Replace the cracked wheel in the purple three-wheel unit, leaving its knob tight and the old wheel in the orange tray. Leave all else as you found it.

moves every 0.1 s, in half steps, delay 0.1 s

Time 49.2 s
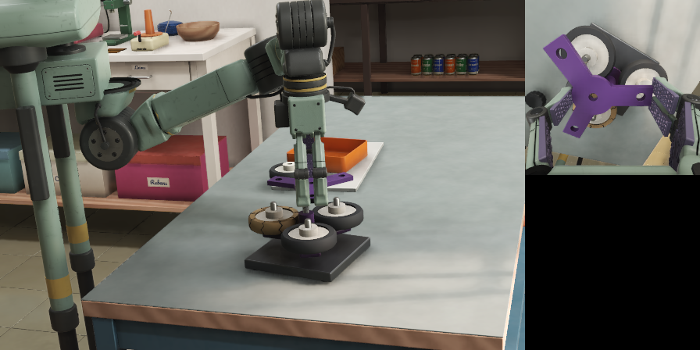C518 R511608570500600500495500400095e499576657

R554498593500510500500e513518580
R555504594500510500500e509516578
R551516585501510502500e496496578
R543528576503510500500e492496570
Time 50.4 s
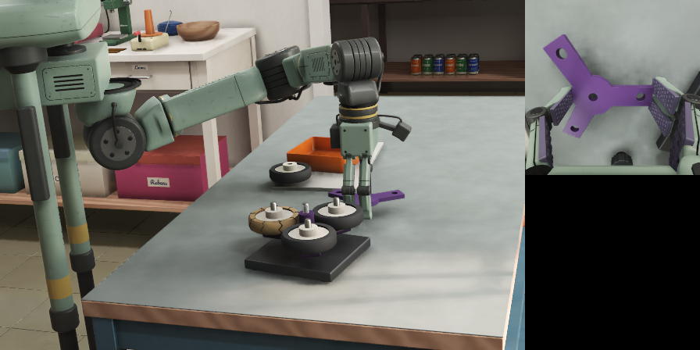C518 R531632605500600500475500403095e502590688

hold
hold
R500502500
R500506500
R500508500
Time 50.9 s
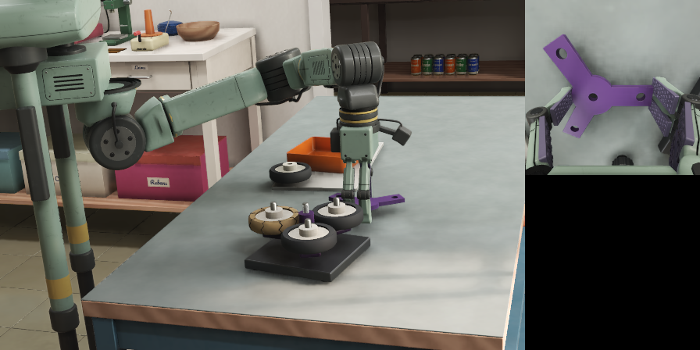C518 R531632605500600500475500403095e502590688

R500508500
R500508500
R500508500
R500508500
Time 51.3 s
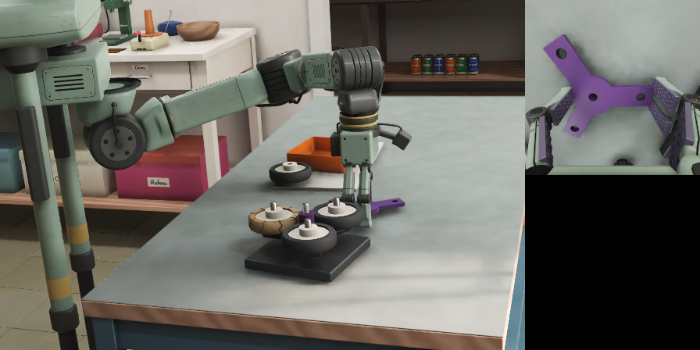C518 R531634605500600500475500403095e502591689

R500508500
R500510500
R500510500
R500500500
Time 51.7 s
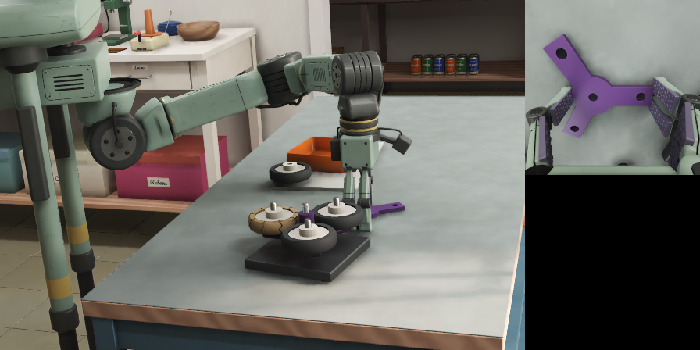C518 R531636605500600500475500403095e502591689

hold
hold
hold
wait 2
R500500500500500500525
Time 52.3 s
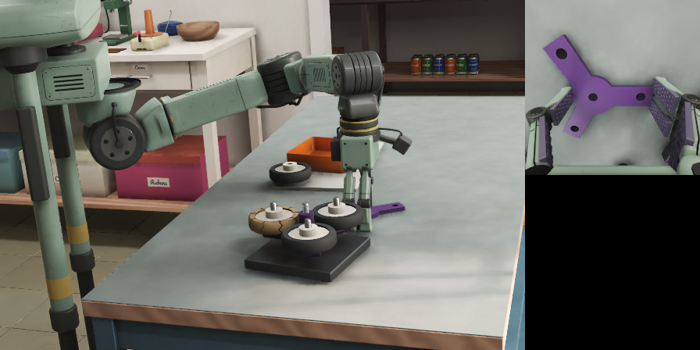C518 R531636605500600500475500403095e502591689

hold
hold
hold
hold
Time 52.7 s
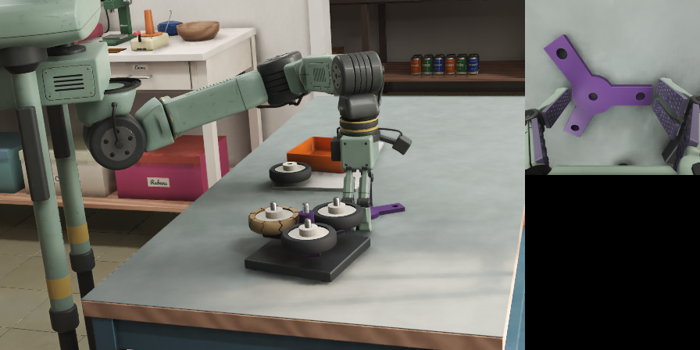C518 R531636605500600500475500403112e502591689

hold
hold
R500488500
R500472500
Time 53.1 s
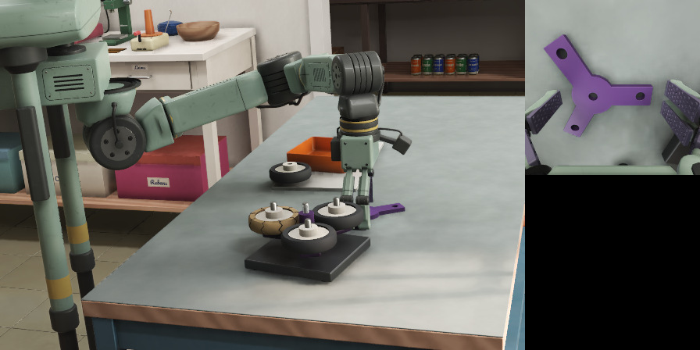C518 R531635605500600500475500403120e502591689

R499452498500502500500
R497438497500506500500
R488430492500508500500
R479426484500508500500
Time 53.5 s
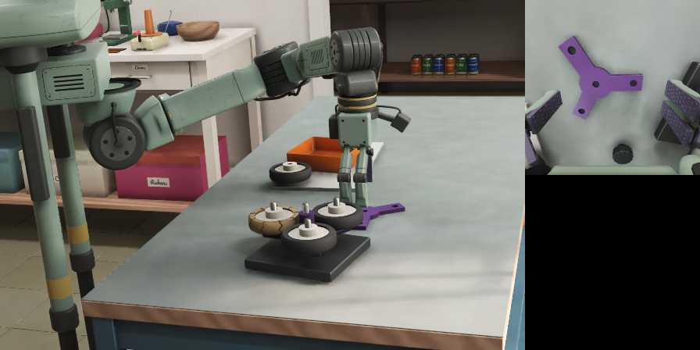C518 R530622604500600499471499404120e501584686

R465434472500510500500
R453446461501510502500
R440464451503510500500
R428478442502510499500
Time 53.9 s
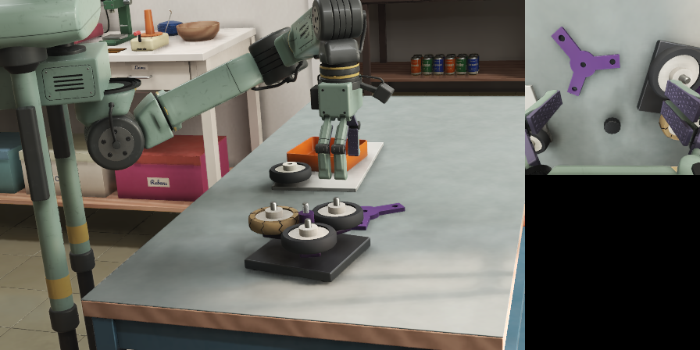C518 R518609594500600501463501407120e500577679

R420490436500510500500
R420498436498510501500e501496448
R423502436498510501500
R431504443500510500500
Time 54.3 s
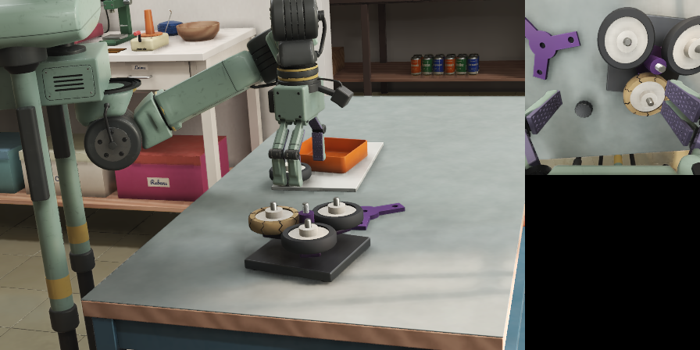C518 R503609582500600500457500410120e499575668

R444504455500512500500
R463506470498510501500
R482504484498506501500
R493502495
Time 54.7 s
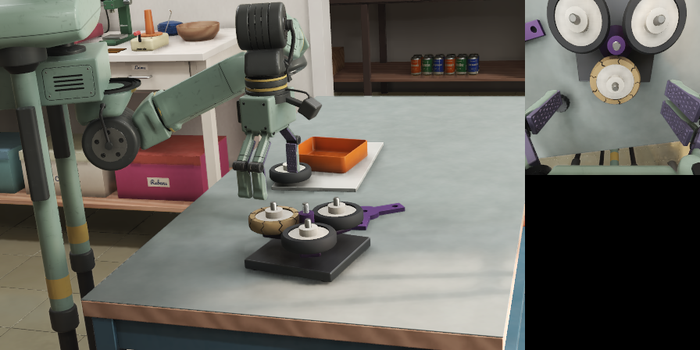C518 R494610574500600500451500413120e499574661

hold
hold
R501516502500500500481
R500534500
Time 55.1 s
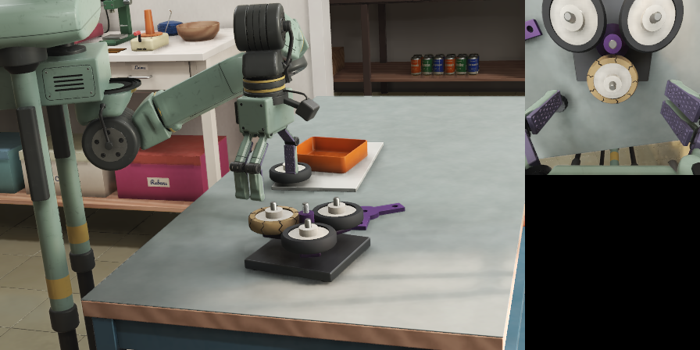C518 R494611574500600500451500413120e499575661

R500548500
R500554500
R500548500
R502536499
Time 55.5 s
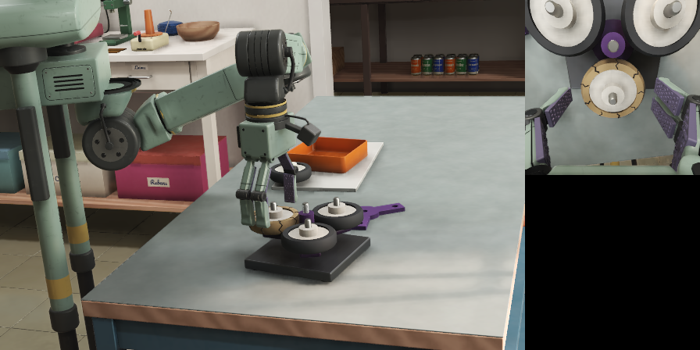C518 R494622574500600500451500413101e501580662

R500518500
hold
R500500500
hold
R500500500500500500469
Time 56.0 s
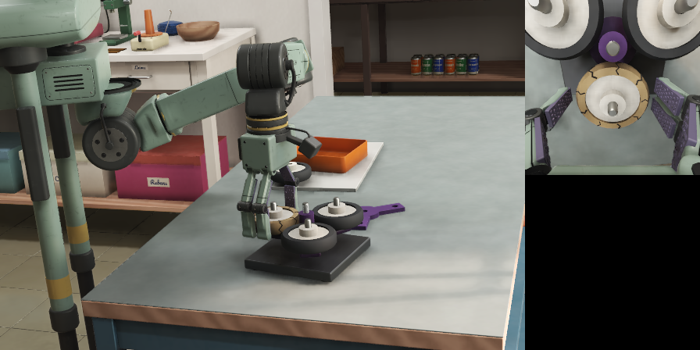C518 R494624574500600500451500413101e501581663

hold
hold
hold
hold
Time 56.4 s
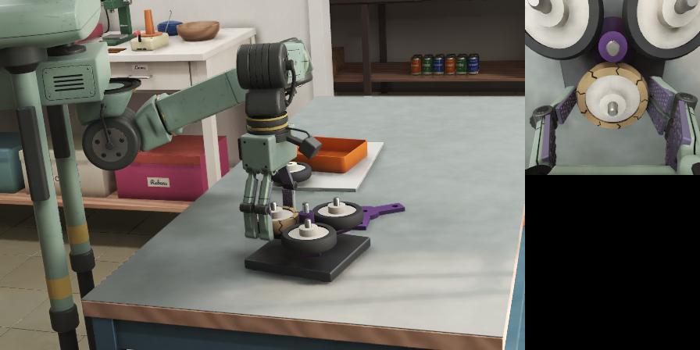C518 R494624574500600500451500413081e501581663

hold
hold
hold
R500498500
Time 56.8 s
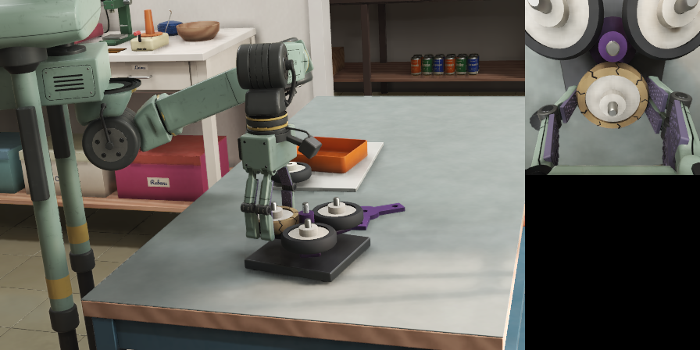C518 R494624574500600500451500413081e501581663

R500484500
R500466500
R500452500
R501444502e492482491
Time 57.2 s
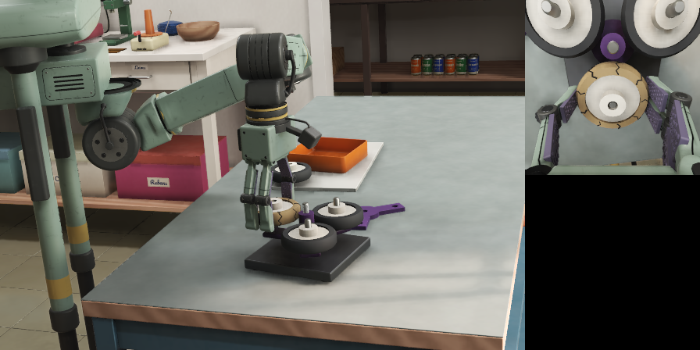C518 R494618574500600500451500413081e500578662

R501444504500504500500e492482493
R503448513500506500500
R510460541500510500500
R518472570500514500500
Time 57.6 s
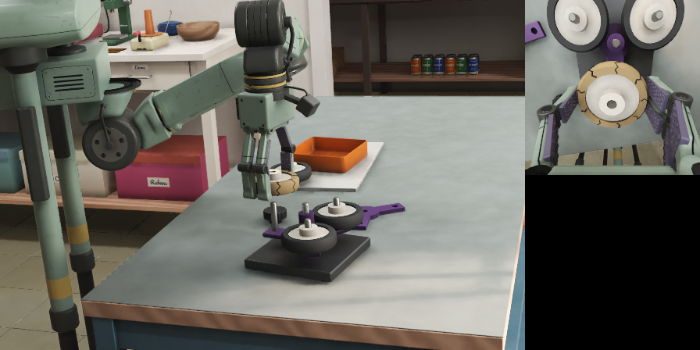C518 R495607579500600500447500416082e499574665

R524484591501516502500
R526492602501518502500
R526498605501516502500e486500601
R527500607503516500500e479498602
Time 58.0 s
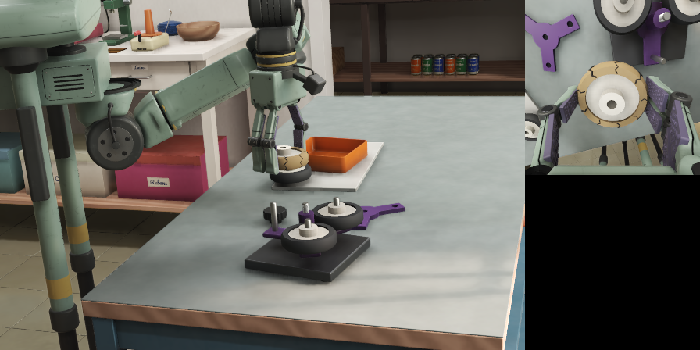C518 R500604600500600499436499423081e498575685

R527500607502516499500e469496602
R528500608500516500500e462498600
R528500608501516502500e462506593
R527500607501518502500e453500589
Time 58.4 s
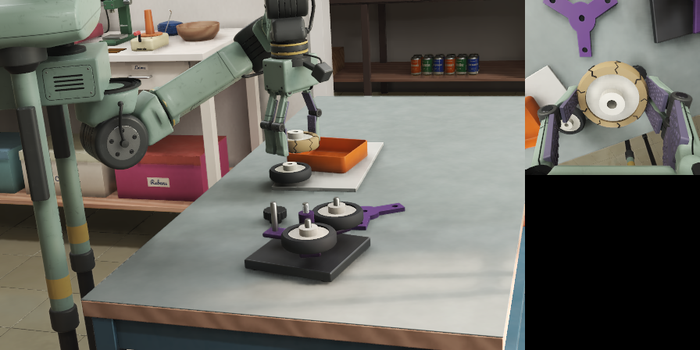C518 R506604624500600499427500431081e490576707

R528500608503518500500e450500584
R527500604502516499500e443496576
R527500604500516500500e441498570
R527498604501516502500e438494563
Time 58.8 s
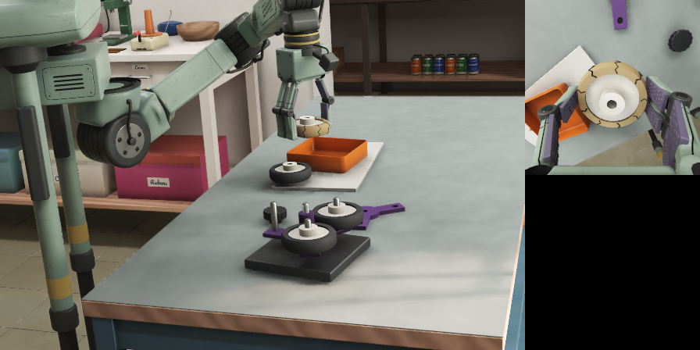C518 R512605647500600499419500442081e478576725

R528500605502516499500e440498556
R527502604502516499500e438494550
R526508602500516500500e447506545
R525516598500516500500e452508539
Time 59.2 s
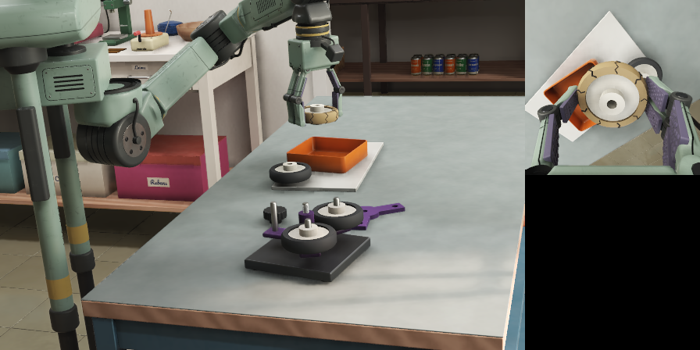C518 R518606673500600499411499453081e464576736

R521532583502516499500e457508532
R516542564503516500500e470518527
R510544535502516499500e487524518
R505538516502516499500e489512512
